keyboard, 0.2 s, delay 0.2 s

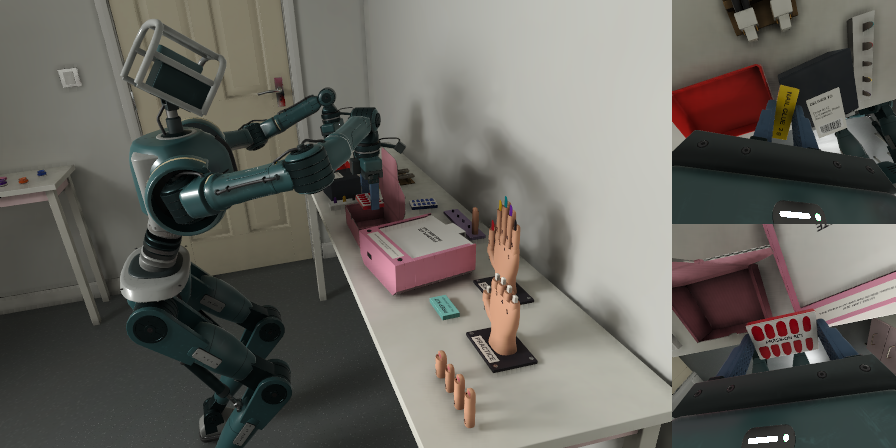R 46 497 1218, 0 100 0, 20 0 -98, 84. L -37 532 1754, 11 99 -9, -32 -5 -95, 23. Base. Camera 662, -4 42 91, 100 9 0

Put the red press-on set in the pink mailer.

R> a3 f16 w39 x3 L> a2 r4 s39 i1 q6 l2 x3
